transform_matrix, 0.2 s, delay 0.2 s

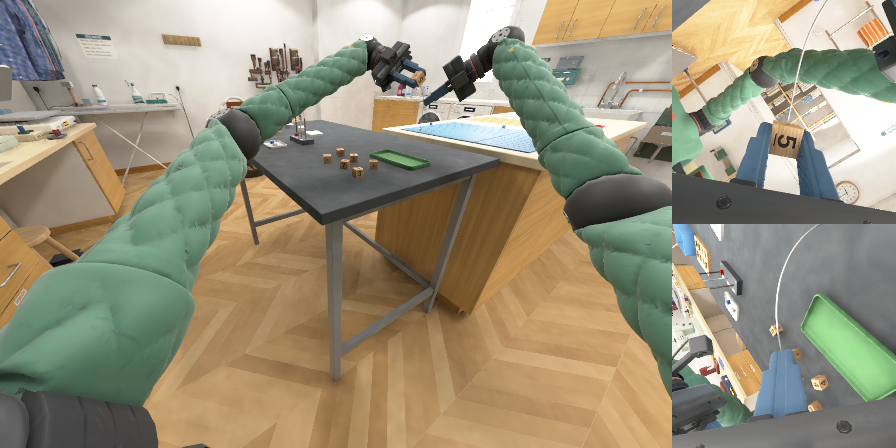R 1011 87 1063, 0 79 -61, 11 -61 -79, 0. L 892 119 1123, -46 -83 -32, 46 -53 71, 24. Camera 147 37 1108, 78 33 -53, 39 -92 0
right matrix: 0.994 0.108 0.002 1.011 0.064 -0.609 0.791 0.087 0.086 -0.786 -0.612 1.063; gripper: 0.000
left matrix: 0.759 0.460 -0.460 0.892 -0.179 -0.532 -0.827 0.119 -0.626 0.710 -0.322 1.123; gripper: 0.024

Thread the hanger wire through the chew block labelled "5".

right matrix: 0.994 0.108 0.002 1.011 0.064 -0.609 0.791 0.087 0.087 -0.786 -0.612 1.063
left matrix: 0.759 0.460 -0.460 0.897 -0.179 -0.533 -0.827 0.116 -0.626 0.710 -0.322 1.119; gripper: 0.000
